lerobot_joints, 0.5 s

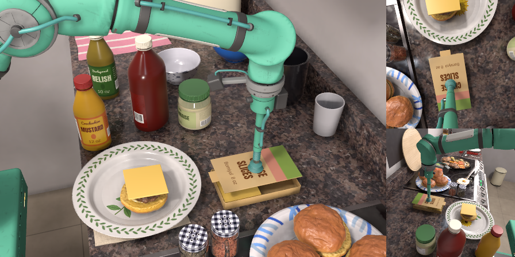R joints 4 31 10 68 -24 84 -28, 696 -44 46, 0 0 -100, 0 100 0, 0. Torso joints 505. Camera 415 -636 704, 18 74 -65, 97 -26 -2
{"j1.pos": 4.1, "j2.pos": 31.2, "j3.pos": 9.8, "j4.pos": 68.0, "j5.pos": -24.1, "j6.pos": 84.1, "j7.pos": -28.3, "grip.pos": 0, "t1.pos": 505.3}

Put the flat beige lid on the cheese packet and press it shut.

{"j1.pos": 4.5, "j2.pos": 31.6, "j3.pos": 11.5, "j4.pos": 69.1, "j5.pos": -22.9, "j6.pos": 80.2, "j7.pos": -27.1, "grip.pos": 0, "t1.pos": 505.3}
